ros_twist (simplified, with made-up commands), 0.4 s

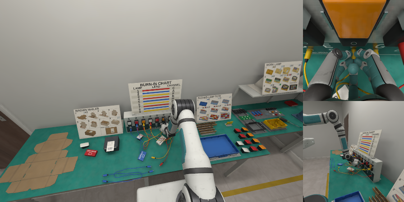R 713 -60 63, 74 1 -67, -54 -59 -60, 16, tips 0 -17 147, 16 -5 147, 4 9 143, 12 -17 93, -9 -1 144. Base. Camera 24 173 1010, 76 -12 -64, -16 -99 0

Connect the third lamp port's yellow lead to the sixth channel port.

twist: {linear: {x: -0.021, y: 0.001, z: -0.008}, angular: {x: 0.00, y: 0.00, z: 0.00}}
gripper: {position: 0.011}
thumb: {thumb_x: 0.000, thumb_y: 0.000, thumb_z: 0.000}
index: {index_x: 0.000, index_y: 0.000, index_z: 0.000}
middle: {middle_x: 0.000, middle_y: 0.000, middle_z: 0.000}
ring: {ring_x: 0.000, ring_y: 0.000, ring_z: 0.000}
little: {little_x: 0.000, little_y: 0.000, little_z: 0.000}
cmd_vel: {linear: {x: 0.001, y: 0.000}, angular: {z: 0.000}}
